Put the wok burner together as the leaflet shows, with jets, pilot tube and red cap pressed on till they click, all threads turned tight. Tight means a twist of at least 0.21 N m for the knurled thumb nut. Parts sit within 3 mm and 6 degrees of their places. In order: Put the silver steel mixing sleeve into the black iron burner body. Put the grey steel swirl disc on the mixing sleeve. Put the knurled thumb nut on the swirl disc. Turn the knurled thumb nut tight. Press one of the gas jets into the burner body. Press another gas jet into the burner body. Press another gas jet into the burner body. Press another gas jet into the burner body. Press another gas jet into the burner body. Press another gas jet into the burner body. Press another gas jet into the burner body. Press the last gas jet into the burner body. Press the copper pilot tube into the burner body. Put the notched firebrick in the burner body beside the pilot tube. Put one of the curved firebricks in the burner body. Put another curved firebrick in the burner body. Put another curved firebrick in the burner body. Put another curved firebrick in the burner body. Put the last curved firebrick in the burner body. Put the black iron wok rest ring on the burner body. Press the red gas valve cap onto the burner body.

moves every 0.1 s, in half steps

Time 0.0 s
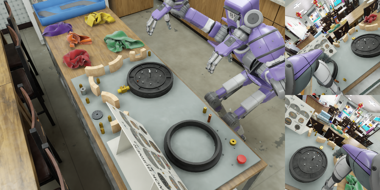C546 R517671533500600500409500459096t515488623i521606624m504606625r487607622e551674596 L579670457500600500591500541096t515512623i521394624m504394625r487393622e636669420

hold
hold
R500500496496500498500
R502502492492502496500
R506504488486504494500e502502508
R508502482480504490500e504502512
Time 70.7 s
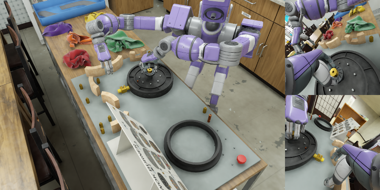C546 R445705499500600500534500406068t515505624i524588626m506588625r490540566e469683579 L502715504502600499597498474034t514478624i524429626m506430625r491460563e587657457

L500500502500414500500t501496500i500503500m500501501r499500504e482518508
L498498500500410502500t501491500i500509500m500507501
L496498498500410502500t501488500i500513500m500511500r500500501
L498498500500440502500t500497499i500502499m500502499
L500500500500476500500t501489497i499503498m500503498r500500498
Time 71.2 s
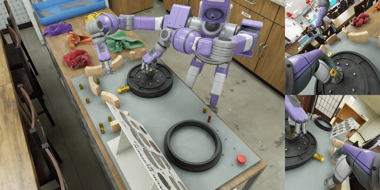C546 R445705499500600500534500406068t515505624i524588626m506588625r490540566e469684579 L501715504501600501592499539022t514473625i524437626m506435626r490460566e581655463

Lt504477491i498508496m500508495r500500497
Lt503481494i498508498m500508497
L498498498500502500500t503480494i498509498m500508497r500500497
L498498498500514500500t503478492i498511496m499509496r500500497
L498498498500530500500t504475491i498512496m499510496
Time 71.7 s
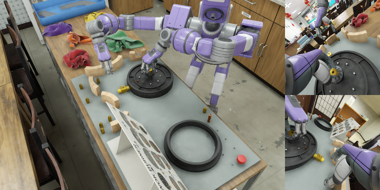C546 R445705499500600500534500406068t515505624i524588626m506588625r490540566e469684579 L502715504501600501594499534019t515470624i523436625m506436624r490460561e581656463

L498498498500552500500t504471488i498513495m499511495r500500497
L498498500500574500500t503471488
L498498498500586500500t502469488i498515495m500513495r500499497
L498498498502588500500t502470488
L498498500502588500500
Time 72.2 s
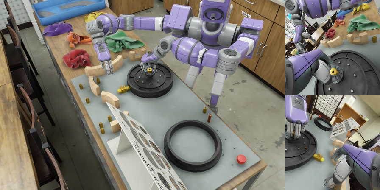C546 R445705499500600500534500406068t515505624i524588626m506588625r490540566e469684579 L502715503502600500594498465018t516469624i524436625m505437624r490459558e587666455

L498500500502588500500i498516495r500499498e488540502
L498500500502590500500e478518516
L498500500502584500500t501476491i498513496m500510496r500499499e466508528
L498498500502560502500t500491498i499505499m500504499r500500501
L498498502502530502500t500501500i499499500m500499500r500501501
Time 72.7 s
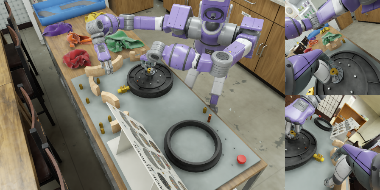C546 R445705499500600500534500406068t515505624i524588626m506588625r490540566e469683579 L501715503501600499552499415019t516470624i525436625m505437625r490458556e581672459

L500500502500506500500t500501500i499499500r500501501
L500500500500486500500t500501500i499498500m500498500
L500500498498454500500t500501500i500497500m500497500e524466482
L498500500498422500500t500505500i500495500m500495500r500500501
L500498500500414500500t499506499i500494499m501495500r500501505
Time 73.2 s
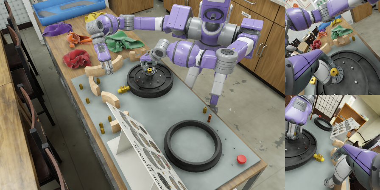C546 R445705499500600500534500406068t515505624i524588626m506588625r490540566e469684579 L501715503501600499580498440028t516475624i524431625m505432625r490459558e584666457

L502498500502418500500t499505500i500496500r500501506
L502502500502422500500t499502500i500499500r500501506e508454510
L500502502500418500500m500499500r500500504e494492508
L498498502500416500500t500496500i500503500m500503500r500500503e480516510
L498498500500410502500t500490500i500508500m500509500e468512522
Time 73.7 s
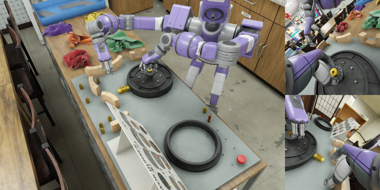C546 R445705499500600500534500406068t515505624i524588626m506588625r490540566e469684579 L502715503502600500599498512031t515476624i524430625m506431625r490460565e585657459

L498498500500416502500t500488500i500512500m500511500e464506530
L498498500500452500500t500494500i500506500m500504500
L498500500500484500500t501492498i499501499m500500499r500500499
Lt504480493i498504497m500505496r500500497
Lt505469487i498510495m500511494
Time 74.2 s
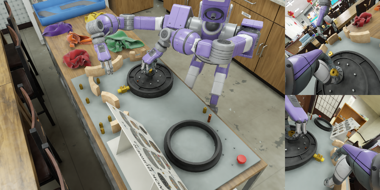C546 R445705499500600500534500406068t515505624i524588626m506588625r490540566e469683579 L502715504501600501591499541021t514472624i523436625m506436624r490460564e580658463

L498500500500504500500r500500497
L498500500500518500500t505469488i498514496m499514495r500500497
L498498500500536500500t504470488
L498500500500562498500r500500497
L498500500500580498500r500499497
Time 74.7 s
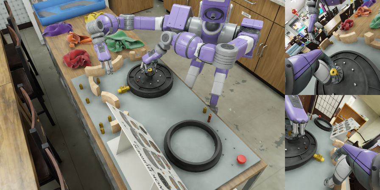C546 R445705499500600500534500406068t515505624i524588626m506588625r490540566e469683579 L502715504502600500600498507019t515471624i523437625m505438624r490460560e584661459

L498500500502584500500t502472489i499512496m500511495
L498500500502588500500t502475491i499511497m500510496r500499497
L500500500502588500500t502472490i499512496m500511495r500499498e498538494
L500502500502586500500t502469487i498513495m500513494e486518508
L500502500500586500500i498514495r500499499e474514520
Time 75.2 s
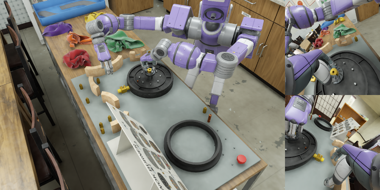C546 R445705499500600500534500406068t515505624i524588626m506588625r490540566e469683579 L501715503502600500574499433019t516471624i524437625m506437624r490458556e585671456

L500500500500578500500t501479493i499509497m500509496e466510528
L500500502500552500500t500495499i500502500m500502499
L500500502500522502500t500501500i500499500m500499500r500501501
L500500500500500500500t500501500i500498500m500499500e504490500
L500500500498476500500t500501500i500498500m500498500e514480490
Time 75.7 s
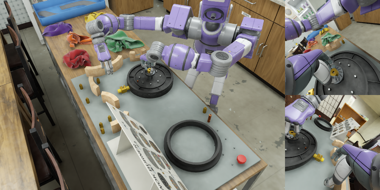C546 R445705499500600500534500406068t515505624i524588626m506588625r490540566e469683579 L501715504501600500552499415024t515474624i524435625m506436625r490459557e580672460

L500500500498444500500t500502500i500497500m500498500
Re500502500 L500500500500420500500t500505500i500494500m500494500r500500502e538436482
L500500500500414500500i500495500r500501505
L502500500500420500500t500503500r500501506e518428510
L502500500500420500500r500501506e506466508
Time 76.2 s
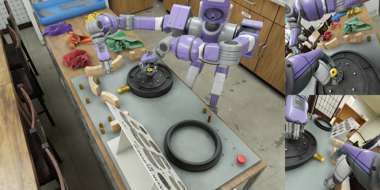C546 R445705499500600500534500406068t515505624i524588626m506588625r490540566e469684579 L502715503502600499595498470034t515478624i524429625m506430625r490460562e587656458

L500500500500418500500r500500504e492506504
L498500500500416502500t500493500i500505500m500504501r500500503e474524512
L498500500500410502500t500487500i500510500m500510500e464514526
L498498502500426502500i500511500m500511500
L500498500500466500500t500497499i499501500m500501499
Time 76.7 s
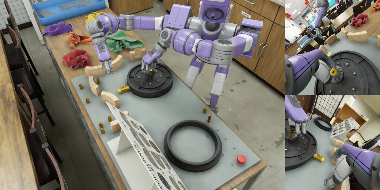C546 R445705499500600500534500406068t515505624i524588626m506588625r490540566e469683579 L501715504501600501592499539021t513472625i524437626m506437626r490460566e581658462

Lt503487495i499503498m500502497r500500498
Lt505475490i498508496m500508495r500500497
Lt505469487i498513495m500512494
L496498500500508500500m500511496r500500497
L496498502500520500500t505470488i498515495m499512495r500500497
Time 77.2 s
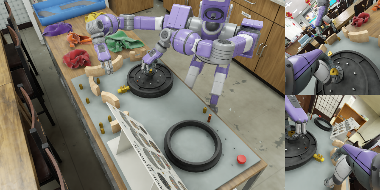C546 R445705499500600500534500406068t515505624i524588626m506588625r490540566e469683579 L502715503501600500593499537018t514470624i523436624m506438623r490460562e581658462

L496498502500542500500m499512496
L496498502500568500500r500499497
L498498502502582500500i498514496m500511496
L498500502502588500500
L498500502502588500500i498514495r500499497
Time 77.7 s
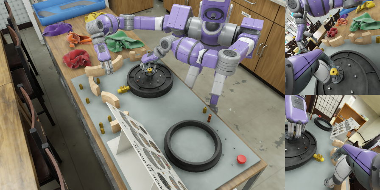C546 R445705499500600500534500406068t515505624i524588626m506588625r490540566e469683579 L501715503501600499595498470018t515470624i524437625m506439624r490459559e586667455

L498500502502586500500e492534500
L500500502502586500500e478512514
L500500502500588500500e466508526
L500500502500570500500t502484495i499507498m500506498e466506528
L500498502500542500500t500501500i500501500m500501500
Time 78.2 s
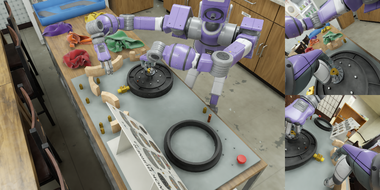C546 R445705499500600500534500406068t515505624i524588626m506588625r490540566e469684579 L501715503501600500555499416018t515470624i524436625m506439624r490458556e581672459

Li500499500m500499500
L502500502500496500500t500501500i500499500m500498500r500500501
L502500500500466500500t500501500i500498500m500497500
L500500498498432500500t500501500i500497500m500497500e534452478
L500500500498416500500t501505499i500494500m500494500r500501503
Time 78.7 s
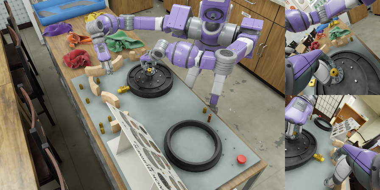C546 R445705499500600500534500406068t515505624i524588626m506588625r490540566e469684579 L501715503502600499576498435025t514474624i524433625m506435624r490458557e584668457

L502500500500418500500t501505500m500494501r500501505
L502500500502422500500t501504500r500502506e514434512
L500500500500420500500t500501501r500501506e500474510
L500500502500418500500t500498500i499501500m501501500r500501505e484512508
L498500500500414502500t500492500i499507500m501507500r500500503e472524514
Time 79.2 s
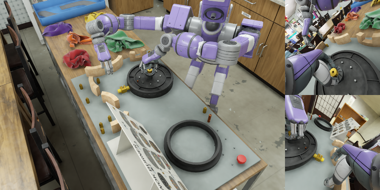C546 R445705499500600500534500406068t515505624i524588626m506588625r490540566e469683579 L502715504502600500600498506033t515478624i524430625m506430625r490460565e586657459

L498498500500412502500t500487500i500511500m500512500e462510530
L498498500500438502500t500488500i500511500m500510500
L498498500500474500500t501494499i500501500m500501499
L500500500t504482493i498504497m500505495r500500497
Lt506470487i498510495m499511493
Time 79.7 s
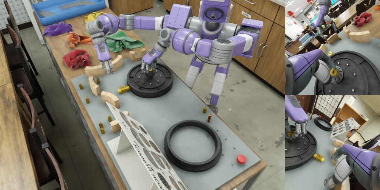C546 R445705499500600500534500406068t515505624i524588626m506588625r490540566e469683579 L502715504501600501591499541020t514471624i523436625m506437624r490460565e580657463

L498500500500502500500t506469487i498512495m499512494r500500497
L498498500500512500500t505469487i498515495m499514494r500500497
L498498500500526500500m500514495r500500497
L498498500500550500500m500513495
L498500500500574500500t505469487r500499497
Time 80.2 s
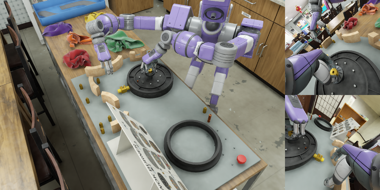C546 R445705499500600500534500406068t515505624i524588626m506588625r490540566e469683579 L502715503501600500599499514018t514470624i524436625m506438624r490460560e583660460

L498500500502586500500
L498500500502588500500
L500500502500588500500r500499498e504544488
L500500502500586500500e488528504
L500500502500586498500e478516516
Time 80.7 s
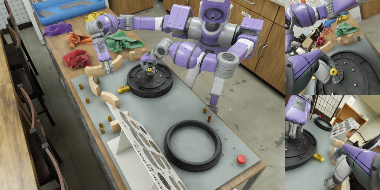C546 R445705499500600500534500406068t515505624i524588626m506588625r490540566e469684579 L501715503501600499578499437018t515470624i524436625m506438624r490458557e585671455

L500500500500584498500t504473490i498513496m499511495r500499499e466510528
L500500502500564500500t501489497i499506498m500505498e470506526
L500500502500534500500t500501500i500500499m501500500r500500501
L500500500500508500500t499501500i500499500m501498500r500501501
L502500500500488500500t500501500i500498500m500498500
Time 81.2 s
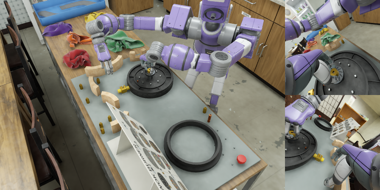C546 R445705499500600500534500406068t515505624i524588626m506588625r490540566e469684579 L501715504501600500550499414022t515473624i524435625m507437625r490458558e580673460

L502500500498456500500t500501499i500498500m500497500e526464482
L500500500498426500500t500504499i500495500m500495500
L500498500500414500500t500506500i500495501m500494501r500501504
L502500500502416502500t500504501i500497501r500501506
L502500500500420500500e510446512
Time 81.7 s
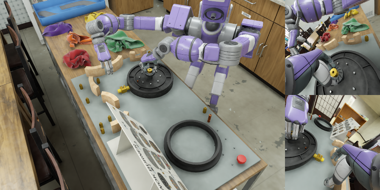C546 R445705499500600500534500406068t515505624i524588626m506588625r490540566e469683579 L501715504501600499591498458033t515478624i524429625m506430625r490459561e587657458

L500500500500422500500i499500500m500498500r500500505e494492508
L498500500500418500500t500495500i500504500m500504500e482526504
L498498500500410502500t500490500i500510500m500510500e470524516
L498498500500416502500t500492500i500507500m500507500
L498498502500448502500t501489497i499505498m500504498r500500499
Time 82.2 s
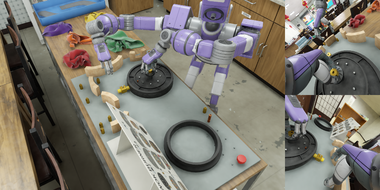C546 R445705499500600500534500406068t515505624i524588626m506588625r490540566e469684578 L501715504501600501593499537022t514473625i524436626m506436626r490459566e582658462

L500500500500482500500t503479493i498507497m499507496r500500497
Lt505468487i498513495m499513493
Lr500500497
L498498498500502500500t504469487i498515495m500514494r500500497
L498498498500516500500
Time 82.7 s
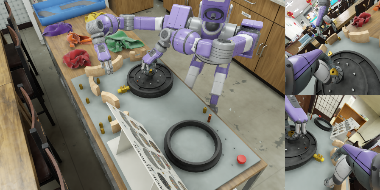C546 R445705499500600500534500406068t515505624i524588626m506588625r490540566e469684578 L502715504501600501592499539019t515470624i524437625m506436624r490459561e581657463

L498498498500534500500r500500497
L498498498500558498500r500499497
L498500500500578498500
L498500500500586500500
L498498498502586500500r500499498
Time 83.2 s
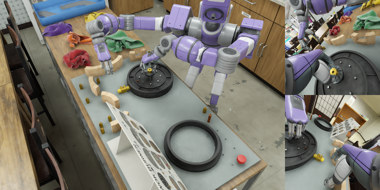C546 R445705499500600500534500406068t515505624i524588626m506588625r490540566e469684579 L502715504502600499597498477019t515470624i524437625m506436624r490458558e586665456

L498498498502588500500e498548492
L498500500502590500500e486532506
L498500500502588500500e472518520
L498498500502582500500t501478492i498510496m499510496e468508528
L498498500502552502500t500494498i499503499m500503499
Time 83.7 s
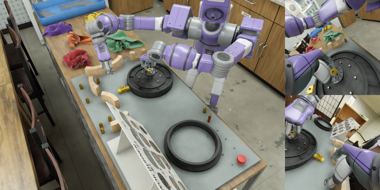C546 R445705499500600500534500406068t515505624i524588626m506588625r490540566e469684579 L501715503502600499557498418019t516470624i524436625m506436624r490458556e581673458

L500500500500524500500t500501500i500499500m500499500
L500498500500502500500t499501500i500499500m501498500
L500498500500480500500t499501500i500498500m500498500
L500500500498446500500t499501500i500498500m500498500e528462480
L500500500498420500500t499506500i500494500m500494500r500501502
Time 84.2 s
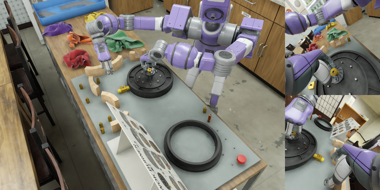C546 R445705499500600500534500406068t515505624i524588626m506588625r490540566e469684579 L501715503501600498571498429025t516473624i524433625m506433625r490458556e583670457

L500500500500414500500t500507500m500495500r500501505e530418496
L502500500502416500500t500505500i500497500r500502506e520428506
L502500500502418500500t500501500r500501506e504468508
L500500502500414500500t500498500i500499500r500501506e490512504
L498500502500412500500t500493500i500505500m500505500r500500504e476516514
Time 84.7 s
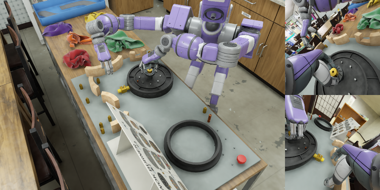C546 R445705499500600500534500406068t515505624i524588626m506588625r490540566e469684579 L502715503502600500600498502034t516477624i524428625m506429625r490460565e586658458

L498498500500408502500t500488500i500511500m500511500
L498498500500432502500t499489500m500511500
L498500500500468500500t500500499i499500500m500499500
Lt503490497i499499499m500500499r500500499
Lt504477492i498505497m499506496r500500497
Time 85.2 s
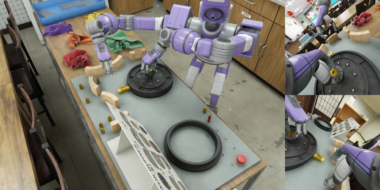C546 R445705499500600500534500406068t515505624i524588626m506588625r490540566e469684578 L501715503501600501591499541023t514473624i523435625m506435625r490460566e580657463

Lt505468487i498512495m499512494
L498498500498502500500t504470488r500500497
L498498500500514500500t504469488i499513496m500512495r500500497
L498498498500528500500
L498498500500552500500r500500497e524514472
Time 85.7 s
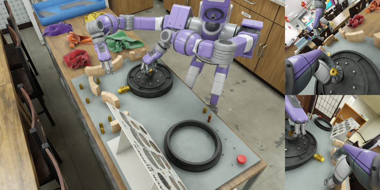C546 R445705499500600500534500406068t515505624i524588626m506588625r490540566e469684578 L502715503501600500595499531019t514471624i524436624m506437624r490460561e582658462

L498500500500576500500i498513496r500499497
L498500500502586500500
L498498500502588500500r500499497
L498500500502588500500
L498500502502586500500e484542504
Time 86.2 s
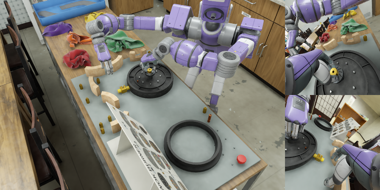C546 R445705499500600500534500406068t515505624i524588626m506588625r490540566e469683579 L502715503502600499590498456019t515470624i524436625m507436624r490458557e586670455

L498500502500586500500i498514495r500499499e474518518
L498500502500584500500t503475491i498511496m499510496e466514528
L500500502500558500500t501490498i499504499m500504499
L500500502500530500500t500501500i500499500m500499500r500501501e486502514
L500500502500506500500m500498500
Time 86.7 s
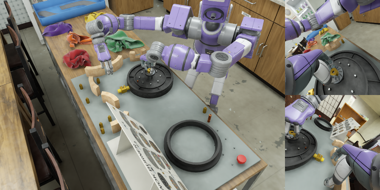C546 R445705499500600500534500406068t515505624i524588626m506588625r490540566e469683579 L501715503501600499549499413022t515473624i523435625m506436624r490458557e580673460

L500500500500486500500t499501500i500498500m500498500
L500500500500454500500t500501499i500497500m500497500
L500500500498424500500t500505499i500495500m500495500e536438480
L502500500498414500500i500495501r500501504
L502500500500418500500t500504501i500497501m500496501r500501506
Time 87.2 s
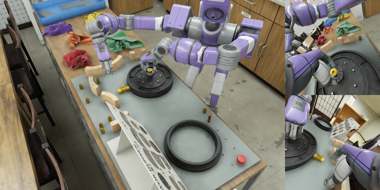C546 R445705499500600500534500406068t515505624i524588626m506588625r490540566e469683579 L501715504502600499588498453033t515478623i523429625m506430624r490459559e586661457

L502500500502420500500t500501501e510456508
L500500500502420500500r500500505e494502504
L498500500502416500500t501496500i500505500m500503500r500500504e480516510
L498498500500410500500t500490500i500510500m500509500e464518524
L498498502498418502500t500487500i500512500m500512500
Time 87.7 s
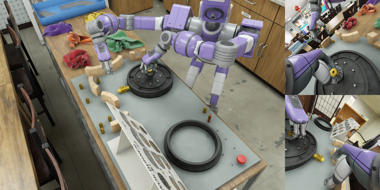C546 R445705499500600500534500406068t515505624i524588626m506588625r490540566e469683579 L501715504502600501596498528024t515473625i524435626m506434625r490460566e583658460

L498498500498452502500t500495499i500503499m500502499e476502522
L500500500t503484495i499506497m500504497r500500498
Lt506472489i498511495m499509495r500500497
Lt506468487i498514495m499512495
L498500500500504500500t506468487i498516494m499512495r500500497
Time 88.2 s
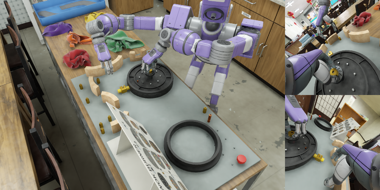C546 R445705499500600500534500406068t515505624i524588626m506588625r490540566e469684579 L502715504501600500592499540018t513470624i524437625m506438624r490460564e580659463

L498500500500516500500r500500497
L498500500502536500500
L498500500502562498500r500500497
L498500500500580498500
L498500502500586500500r500499497e520536474
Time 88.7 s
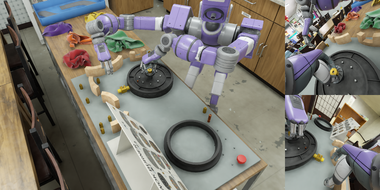C546 R445705499500600500534500406068t515505624i524588626m506588625r490540566e469684579 L502715503502600499600498491018t514470624i525437625m506438624r490460559e585664457

L498500502502586500500
L498500500502588500500e498542494
L500500500502586500500i497517494m500511496r500499498e484526508
L500500502500588500500e474516520
L500500502500578500500t503479493i497511497m500507498e468504528
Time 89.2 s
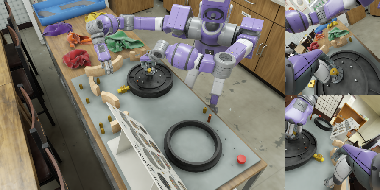C546 R445705499500600500534500406068t515505624i524588626m506588625r490540566e469684579 L501715503501600499563499422018t515470624i525437625m506438624r490458556e583672457

L500500502500552500500t501495499i499503499m500502499r500500501
L500500502500524500500t500501500i500499500m500499500r500501502
L500500502500500500500t499501500i501499500
L502500500498476500500t500501500i500498500m500498500e516480488
L502500498498444500500t500501500i500497500m500497500
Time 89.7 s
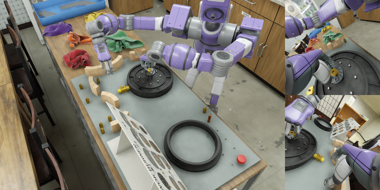C546 R445705499500600500534500406068t515505624i524588626m506588625r490540566e469683579 L501715504501600499555498417023t514473624i525435625m506436624r490459558e581672459

Re500502500 L500500500500420500500t501506500i500494500m500492500r500500502e538434482
L500500500500416502500i500495500m500491500r500501505
L500500500500420502500i499497500m500494501r500501506e518432508
L502500500500420500500t500501500i499499500m500499501r500501505e504470508
L500500500502418500500t500499500r500500503e492506504
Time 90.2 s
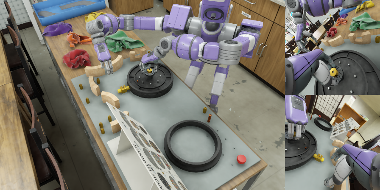C546 R445705499500600500534500406068t515505624i524588626m506588625r490540566e469684579 L502715503502600499599498485035t515479624i524429625m506428625r490460564e587656458

L498498500502414500500t500492500i500506500m500504500r500500502e476520512
L498498500500410500500t500487500i500511500m500509500e460518528
L498498502498428502500t500488500i500512500m500512500
L498500502498464502500t500497499i499501500m500501500
Lt503486495i498504498m500502498r500500498
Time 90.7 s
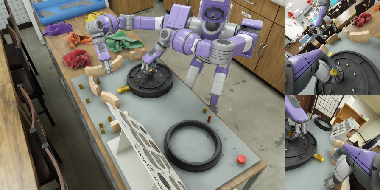C546 R445705499500600500534500406068t515505624i524588626m506588625r490540566e469683579 L501715504501600500592499540021t513473625i524437626m506437626r490460566e580658463

Lt506473489i498509495m500507495r500500497
Lt506468487i498513495m500511495
L498500498500508500500t506470488i498513495r500500497
L498498498502522500500t506469487i498516494m499512495r500500497
L498498500502542500500
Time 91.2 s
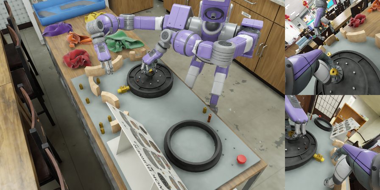C546 R445705499500600500534500406068t515505624i524588626m506588625r490540566e469683579 L502715504501600500596499530018t514470624i524436625m506437624r490460561e581659461

L498500500500566498500r500499497
L498498500500582500500i497516495
L498498500502586500500
L498498500502588500500t506469487r500499497
L498500500502588500500e492532500
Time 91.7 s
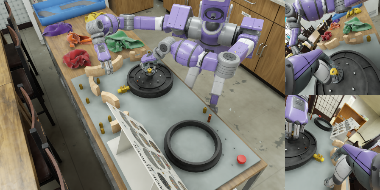C546 R445705499500600500534500406068t515505624i524588626m506588625r490540566e469683579 L502715503502600500589498454018t515470624i524436625m505438624r490458557e586670455

L500500502500586500500e482514512
L500500502500586500500i497518494m500510496r500499499e470508524
L500498502500570500500t502484495i498509497m500505498e468500528
L500498502500542500500t499500500i500501500m500501500r500500501
L500500502500514500500t500501500i500499500m500499500r500501501
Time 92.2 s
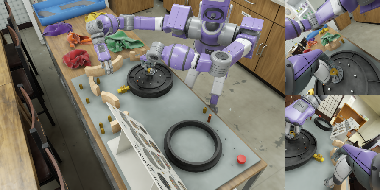C546 R445705499500600500534500406068t515505624i524588626m506588625r490540566e469683579 L501715503501600499550499413019t515471624i524435626m505438624r490457556e580672460

L500500500500494500500t500501500i500498500m500498500
L502500500498466500500t500501500i500497500m500497500
L500500500498434500500t500502500i500497500m500497500e534452478
L500500500500416500500t500506500i500495500m500493501r500501503
L502500500500416502500t500506500m501495501r500501505
